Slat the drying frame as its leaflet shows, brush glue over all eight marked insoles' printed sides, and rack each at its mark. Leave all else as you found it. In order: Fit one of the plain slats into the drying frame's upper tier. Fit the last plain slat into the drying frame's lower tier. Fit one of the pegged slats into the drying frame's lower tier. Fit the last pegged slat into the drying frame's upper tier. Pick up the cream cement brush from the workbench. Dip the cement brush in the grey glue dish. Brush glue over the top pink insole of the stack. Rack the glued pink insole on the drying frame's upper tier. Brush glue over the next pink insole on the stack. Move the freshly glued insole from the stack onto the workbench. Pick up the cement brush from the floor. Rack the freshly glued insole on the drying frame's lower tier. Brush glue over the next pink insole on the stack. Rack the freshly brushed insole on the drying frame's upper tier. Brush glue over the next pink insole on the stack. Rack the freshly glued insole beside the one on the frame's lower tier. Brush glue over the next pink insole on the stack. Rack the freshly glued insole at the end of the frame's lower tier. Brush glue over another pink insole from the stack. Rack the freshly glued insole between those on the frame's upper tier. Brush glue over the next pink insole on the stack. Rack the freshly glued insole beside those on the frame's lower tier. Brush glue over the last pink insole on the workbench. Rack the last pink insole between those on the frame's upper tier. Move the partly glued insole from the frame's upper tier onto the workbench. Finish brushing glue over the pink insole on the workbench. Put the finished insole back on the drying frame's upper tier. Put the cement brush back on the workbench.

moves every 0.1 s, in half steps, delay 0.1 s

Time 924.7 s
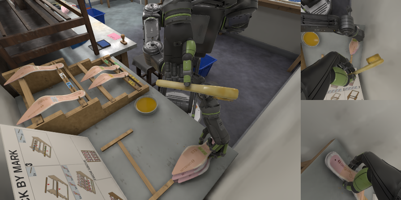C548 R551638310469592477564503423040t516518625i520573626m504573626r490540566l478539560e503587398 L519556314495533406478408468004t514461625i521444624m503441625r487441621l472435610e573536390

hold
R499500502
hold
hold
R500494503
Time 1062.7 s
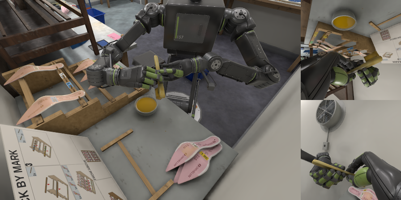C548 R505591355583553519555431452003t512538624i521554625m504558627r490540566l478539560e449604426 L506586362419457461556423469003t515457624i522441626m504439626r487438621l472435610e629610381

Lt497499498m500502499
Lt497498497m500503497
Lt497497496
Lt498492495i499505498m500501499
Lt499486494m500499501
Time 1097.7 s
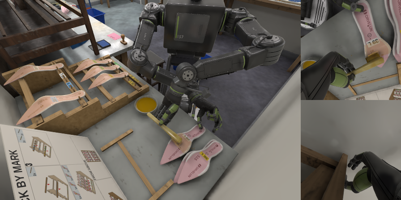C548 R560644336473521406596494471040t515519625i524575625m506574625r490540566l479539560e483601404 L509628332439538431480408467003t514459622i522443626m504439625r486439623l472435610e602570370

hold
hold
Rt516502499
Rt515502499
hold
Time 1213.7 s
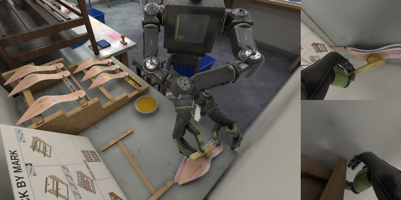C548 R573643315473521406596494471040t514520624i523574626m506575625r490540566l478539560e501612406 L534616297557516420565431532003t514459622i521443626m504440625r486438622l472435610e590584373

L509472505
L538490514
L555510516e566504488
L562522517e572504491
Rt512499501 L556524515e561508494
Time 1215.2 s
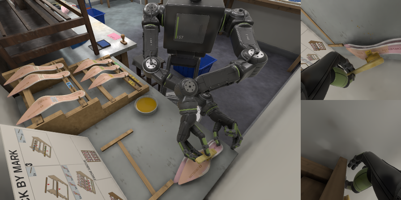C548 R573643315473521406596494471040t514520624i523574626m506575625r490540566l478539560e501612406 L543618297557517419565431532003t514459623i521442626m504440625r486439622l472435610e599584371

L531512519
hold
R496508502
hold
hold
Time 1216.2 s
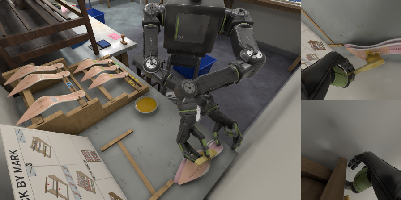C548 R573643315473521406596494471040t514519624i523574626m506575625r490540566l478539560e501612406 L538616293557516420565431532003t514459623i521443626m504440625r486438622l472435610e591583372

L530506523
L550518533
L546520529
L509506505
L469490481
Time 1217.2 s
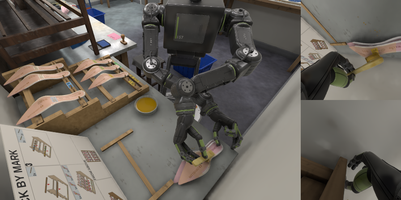C548 R573643315473521406596494471040t514520624i523574626m506575625r490540566l478539560e501612406 L537613294557516419565431532003t515459623i521442626m504440625r486440622l472435610e591582372

L505472504
L497458503500502500500e500472497
L495440506501504496500
Rt512500500 L492430512506512487500
L486432519510520479500
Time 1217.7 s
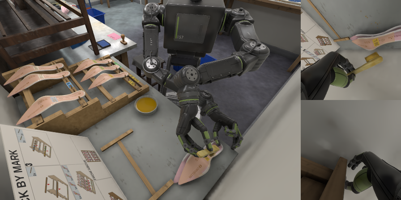C548 R573643315473521406596494471040t514519624i523574626m506575625r490540566l478539560e501612406 L537600295554516417564428528003t515459623i521442626m504440625r486440622l472435610e593574371

L484438521511524475500
L483450522511524475500
L483456522513524476500
L483458522513524476500
L484456521512524474500
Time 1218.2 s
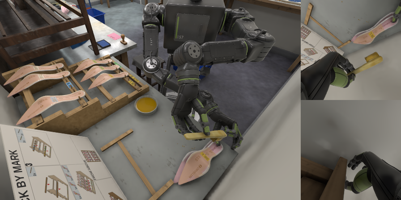C548 R573643315473521406596494471040t514519624i523574626m506575625r490540566l478539560e501612406 L532586300538515409548413506003t515459623i521442626m504440625r486440622l472435610e591565372

L484458521512524474500
L484456521511524475500
L484456521511524475500
L484456521511522475500
L484456521511522475500
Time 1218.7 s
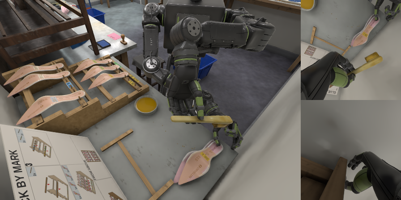C548 R573643315473521406596494471040t514519624i523574626m506575625r490540566l478539560e501612406 L527575306521518404524404487003t515459623i521442626m504440625r486440622l472435610e587557375

L484456521511524475500
L484456521513524476500e477456523
L484456521513524476500
L483454520511524475500
L483458520511524475500
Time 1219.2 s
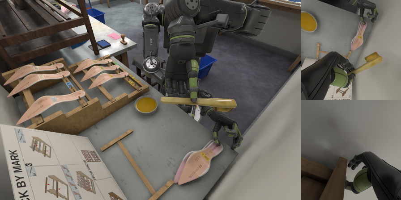C548 R573643315473521406596494471040t514520624i523574626m506575625r490540566l478539560e501612406 L522564311504527404497404473003t515459623i521442626m504440625r486440622l472435610e580547381

L484460518510522477500
L491468513507516482500
L495480509504508490500
Rt512499501 L498488506502506494500
L499492504501504496500
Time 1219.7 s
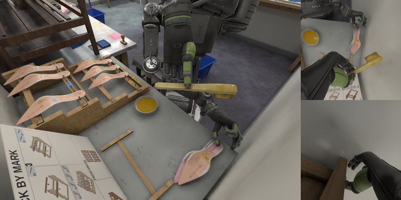C548 R573643315473521406596494471040t514520624i523574626m506575625r490540566l478539560e501612406 L519557314496533406480407468003t515459623i521442626m504440625r486440622l472435610e573543386

hold
hold
L500498500500500500500
hold
Rt512499500
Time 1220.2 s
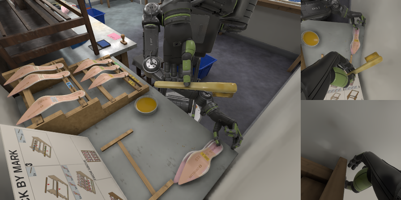C548 R573643315473521406596494471040t514520625i523574626m506575625r490540566l478539560e501612406 L519556314495533406478408468003t515459623i521442626m504440625r486440622l472435610e572542387

hold
hold
L503498503
hold
L504498501
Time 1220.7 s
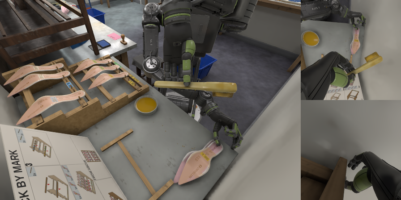C548 R573643315473521406596494471040t514520625i523574626m506575625r490540566l478539560e501612406 L519556314495533406478408468003t515459623i521442626m504440625r486440622l472435610e572542387

hold
Rt511498500
hold
hold
hold
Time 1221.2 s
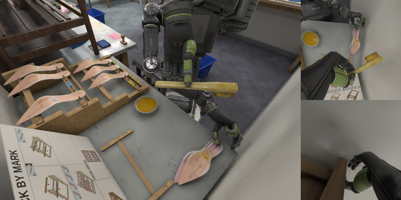C548 R573643315473521406596494471040t514519624i523574626m506575625r490540566l478539560e501612406 L519556314495533406478408468003t515459623i521442626m504440625r486440622l472435610e573542386

hold
hold
hold
hold
hold
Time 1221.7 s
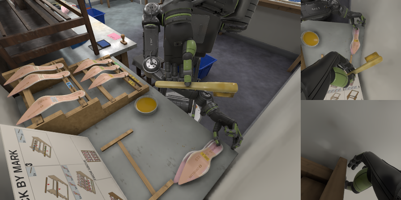C548 R573643315473521406596494471040t514519624i523574626m506575625r490540566l478539560e501612406 L519556314495533406478408468003t515459623i521442626m504440625r486440622l472435610e573542386

L500502500
Rt512499500 L501516498502504501500
L504536495503510505500
L509562487504518511500
Rt511498500 L511584481504524514500
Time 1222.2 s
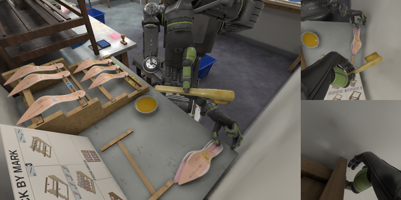C548 R573643315473521406596494471040t514520624i523574626m506575625r490540566l478539560e501612406 L519565313487534407480407469003t515459623i521442626m504440625r486440622l472435610e581546380

L511598478505528515500
L508600478505528515500m500498500
L508600478505528515500m500497501
L508600478505528515500m500496501
L510602479504528514500m500499500
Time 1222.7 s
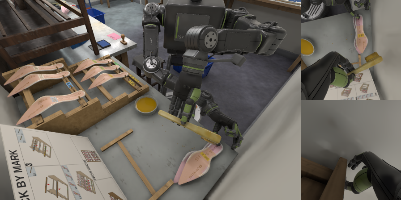C548 R573643315473521406596494471041t514519624i523574626m506575625r490540566l478539560e501612406 L521593306458535416485406469004t515459622i521442626m504438626r486440622l472435610e600565371

L512602484504524514500m500501500
L515600495502518510500
L519596506500510506500
Rt512500501 L518576513
L512554513
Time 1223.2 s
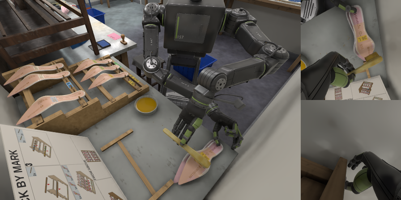C548 R573644315473521406596494471041t514519624i523574626m506575625r490540566l478539560e501612406 L525619306444532423488406469004t515459622i521442626m504438626r486440622l472435610e612581370

L504542511
Rt512500500 L499540507
L503524500503500500500
L507504492
L511496488502500501500
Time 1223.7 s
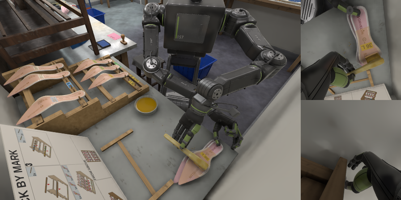C548 R573643315473521406596494471040t514519624i523574626m506575625r490540566l478539560e501612406 L526627306444533424488406468003t514459622i521442626m504438626r486438622l472435610e613585370

L508496488503500503500
L501500498502500501500
L494500510
L490500515498500499500
L490500515r501505498
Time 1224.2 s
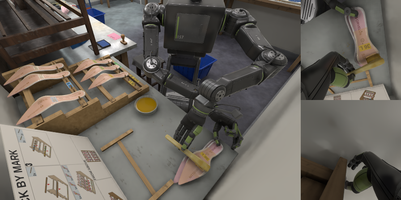C548 R573643315473521406596494471040t514519624i523574626m506575625r490540566l478539560e501612406 L526627306444533424488406468003t514459622i521442626m504438626r486438622l472435610e613585370

Rt512500500 L496500505
L505498494
L509496487502500501500
L509496487
L501498498
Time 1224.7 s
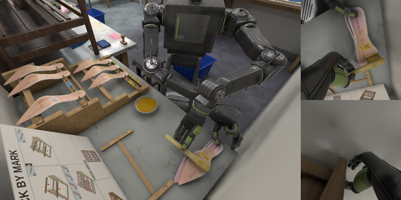C548 R573643315473521406596494471040t514519624i523574626m506575625r490540566l478539560e501612406 L527627304444533424488406468003t514459622i521442626m504438626r486438622l472435610e613585370

L494500510
L490500515498500499500
L490500515
L496498505
L505498494
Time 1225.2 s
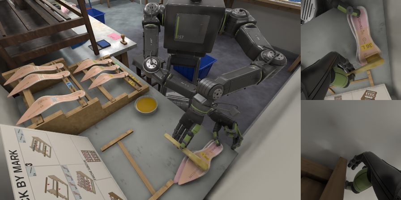C548 R573643315473521406596494471040t514519624i523574626m506575625r490540566l478539560e501612406 L525627307444533424487406468003t514459622i521442626m504438626r486438622l472435610e613585370

L505498494502500501500
hold
hold
hold
hold
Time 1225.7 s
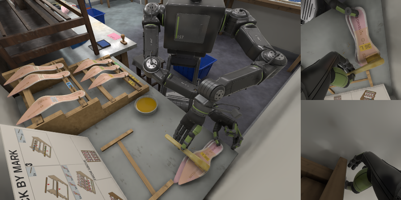C548 R573643315473521406596494471040t514519624i523574626m506575625r490540566l478539560e501612406 L526627306444533424488406468003t514459622i521442626m504438626r486438622l472435610e613585370

L497498500
hold
hold
hold
L504498495
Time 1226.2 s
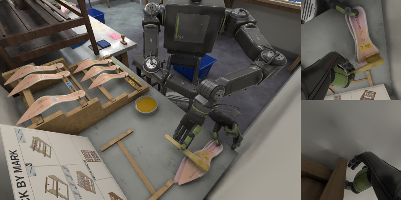C548 R573643315473521406596494471040t514519624i523574626m506575625r490540566l478539560e501612406 L526627306444533424488406468003t514459622i521442626m504438626r486438622l472435610e613585370

L507498492502498501500
L501498498
L494500510500500500500
L488500516498502499500
L490500515
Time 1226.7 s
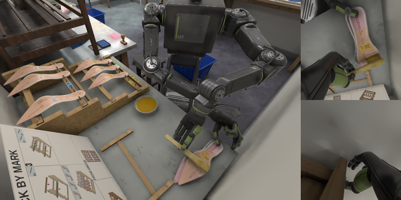C548 R573643315473521406596494471040t514519624i523574626m506575625r490540566l478539560e501612406 L526627306444533424488406468003t514459622i521442626m504438626r486438622l472435610e613585370

L497500503
L505498491
Rt512500500 L509496487502498501500
L509496489
L501498498
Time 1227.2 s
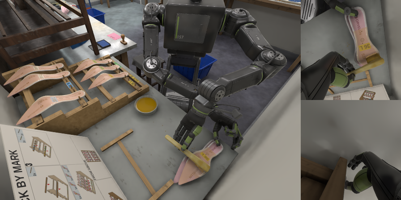C548 R573643315473521406596494471040t514519624i523574626m506575625r490540566l478539560e501612406 L527627305444533424488406467003t514459622i521442626m504438626r486438622l472435610e613585370

L494500510
L488502516498502499500
Rt512501500 L490498515
L493480508
L494468498
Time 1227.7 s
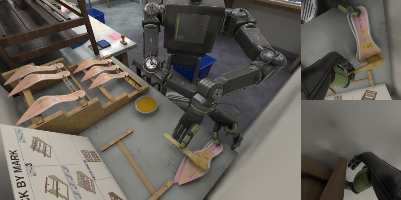C548 R573643315473521406596494471040t514519624i523574626m506575625r490540566l478539560e501612406 L525626307444533424487406468003t514459622i521442626m504438626r486439622l472435610e613585370

L475482486
L452506479500500497500r500503499
L442520478
L445524481501500498500
L465530491
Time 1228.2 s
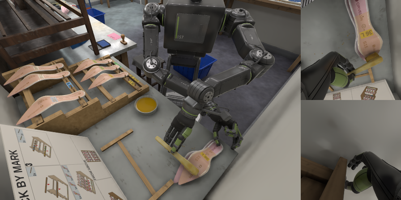C548 R573643315473521406596494471040t514520624i523574626m506575625r490540566l478539560e501612406 L514627302444535424486406467004t515459622i521442626m504438626r486440622l472435610e597585371

L489534501
L504524498
L509508492
L511500488r501506498
Rt512500501 L509498489500498500500
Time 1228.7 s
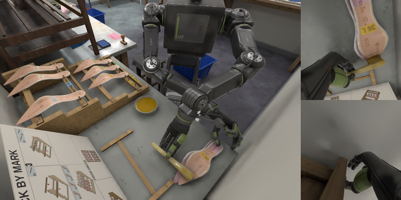C548 R573643315473521406596494471040t514520624i523574626m506575625r490540566l478539560e501612406 L514632300444535424486406468003t513459622i521443626m504438626r486437622l472435610e595587372

L502498501
L495498509t505482492
L491500513
Rt512499500 L491500513
L498498506
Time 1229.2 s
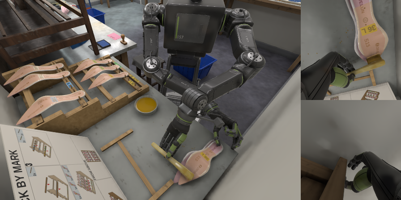C548 R573643315473521406596494471040t514520625i523574626m506575625r490540566l478539560e501612406 L513632301445534424486406468003t514459622i521443626m504438626r486437622l472435610e595587372

L505498494
L511498488
Rt512499500 L511498488
Rt512499499
hold
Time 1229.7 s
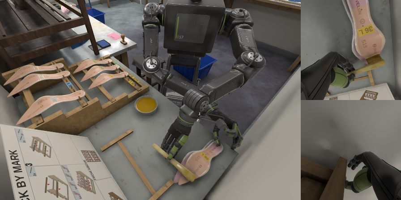C548 R573643315473521406596494471040t514519625i523574626m506575625r490540566l478539560e501612406 L514632299445535424486406468003t514459622i521443626m504438626r486437622l472435610e595587372

hold
hold
hold
L495500506
L492500512
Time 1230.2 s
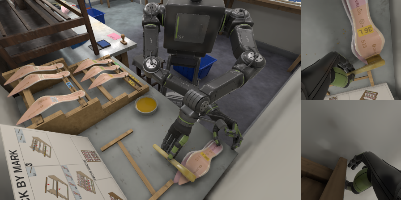C548 R573643315473521406596494471040t514519624i523574626m506575625r490540566l478539560e501612406 L514632299445534424486406468003t514459622i521443626m504438626r486437622l472435610e595587372

L490498515
Rt512500501 L491498513
L498498506
L505500494
L511500488
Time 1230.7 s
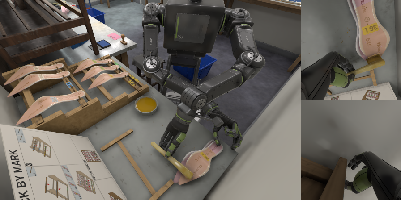C548 R573643315473521406596494471040t514520624i523574626m506575625r490540566l478539560e501612406 L513632301445534424486406468003t514459622i521443626m504438626r486437622l472435610e595587372

L509498489
L501498498
L495498509
L490498515
L491494513
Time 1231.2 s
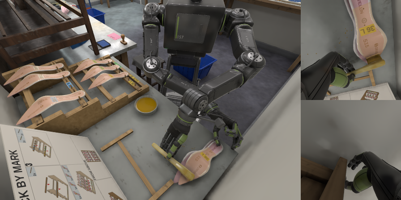C548 R573643315473521406596494471040t514520625i523574626m506575625r490540566l478539560e501612406 L513632301445534424486406468003t514459622i521443626m504438626r486437622l472435610e595587372

L497474503
L504452493
Rt512499500 L504440493
L500436500r500502499
L501422508498494496500
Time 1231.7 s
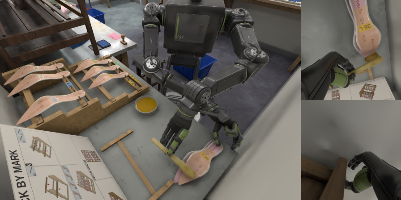C548 R573643315473521406596494471040t514519624i523574626m506575625r490540566l478539560e501612406 L513620300445535424486406468004t515459622i521442626m504438626r486440621l472435610e596581371

L502406515497488492500
L504400522496482489500
L505400525496478489500
L505402525496478489500
L506402524495478488500
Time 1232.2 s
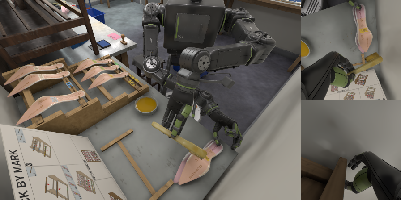C548 R573643315473521406596494471040t514519624i523574626m506575625r490540566l478539560e501612406 L515594305462536415483407468004t515459622i521442626m504438626r486440621l472435610e592565372

L506402524495478488500
L507402525495476488500
L506404527495476488500
L505406525496478489500
L503414521495480490500
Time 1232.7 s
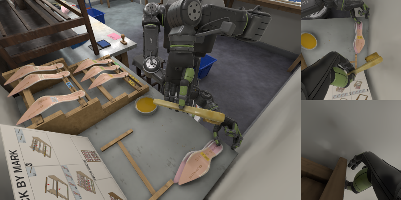C548 R573643315473521406596494471040t514519624i523574626m506575625r490540566l478539560e501612406 L518568312485535408480407468004t515459622i521442626m504438626r486440621l472435610e580548380

L504430517497484492500
L504454511497490495500
L503474505498494496500
hold
hold
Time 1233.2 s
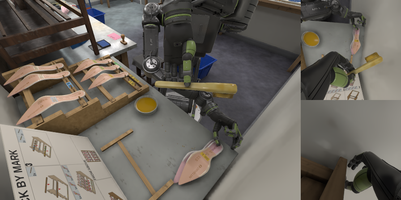C548 R573643315473521406596494471040t514520624i523574626m506575625r490540566l478539560e501612406 L519556314495534406478408468004t515459622i521442626m504438626r486440621l472435610e572543387

hold
L502498501
hold
hold
hold
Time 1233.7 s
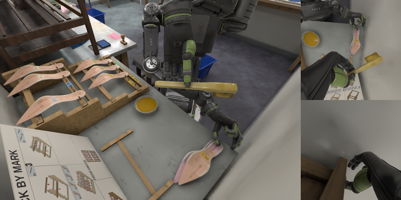C548 R573643315473521406596494471040t514520624i523574626m506575625r490540566l478539560e501612406 L519557314495534406478408468004t515459622i521442626m504438626r486440621l472435610e572543387

hold
hold
hold
hold
hold
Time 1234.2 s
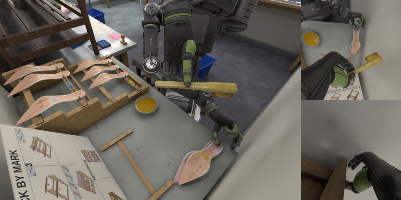C548 R573643315473521406596494471040t514520624i523574626m506575625r490540566l478539560e501612406 L519556314495534406478408468004t515459622i521442626m504438626r486440621l472435610e572543387

hold
hold
hold
Rt512498500
R499506502
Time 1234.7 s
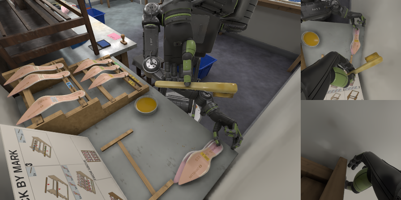C548 R573643315473521406596494471040t514520624i523574626m506575625r490540566l478539560e501612406 L519556314495534406478408468004t515459622i521442626m504438626r486440621l472435610e572543387

R496494502
R496484502
R496486502t509499500
Rt505498500 L500496503
R500498503t502499500
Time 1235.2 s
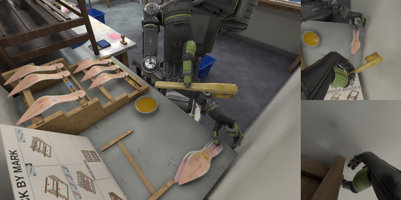C548 R572641315473522406596493471041t522519624i523574626m506575625r490540566l478539560e500611406 L519557314495534406478408468004t515459622i521442626m504438626r486440621l472435610e572542387

Rt501499500
Rt500499500
R500494503t498489500i500510500m500510500
R502482504t497484500i500512500m500512500
R502472504501502498500t496485500
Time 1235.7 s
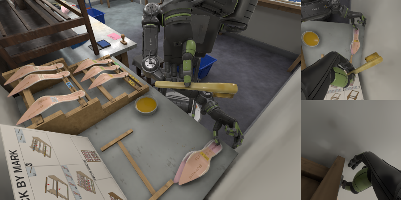C548 R572640315473522406595493471057t520510625i523582626m506582626r490540566l478539560e499611406 L519556314495534406478408468004t515459622i521442626m504438626r486440621l472435610e572542387

R499474504507504495500t495495500
R493480502515508492500t496502500
R489478498520514489500
R487474499526516485500
R487472499527518484500
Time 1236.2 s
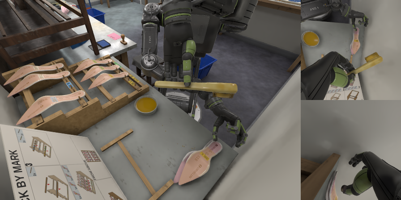C548 R570635315467539414591490461065t515507625i523586626m506586625r490540566l478539560e499605403 L519556314495534406478408468004t515459622i521442626m504438626r486440621l472435610e572542387

R486474498527518484500
R484476497527518484500e505468488
R483480496527518484500e506464487
R482482493527518484500e506458487
R481484491527516484500e508454485
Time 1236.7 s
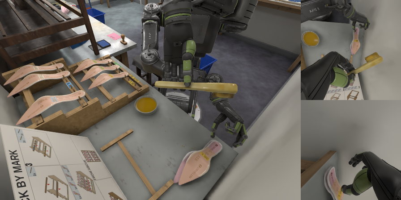C548 R565631314461564434581490443065t515507625i523586626m506586625r490540566l478539560e500596400 L519556314495534406478408468004t515459622i521442626m504438626r486440621l472435610e572543387

R479486490527516484500e508454488
R478488486529518482500e514460491
R476492485529518482500e517470493
R476494485527518484500e521472494
R476496485526516485500e527474494
